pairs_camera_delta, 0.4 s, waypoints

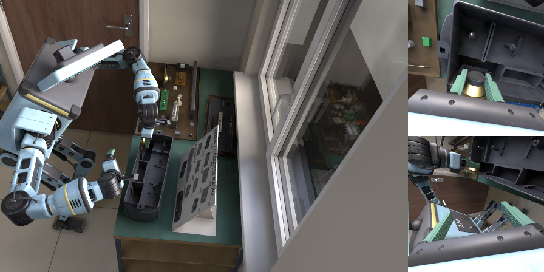R -360 117 1481, -10 -30 95, 25 92 32, 110. L -270 27 1735, -14 65 75, -10 74 -66, 39. Base. Camera 1461, 13 -65 -75

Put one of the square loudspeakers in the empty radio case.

R: position x=+0 y=+0 z=+0 | L: position x=-1 y=+6 z=+7 rotation rx=+0.0 ry=-0.1 rz=+0.1 grip=-8 | base forward=+0 left=+0 turn_left=+0.0
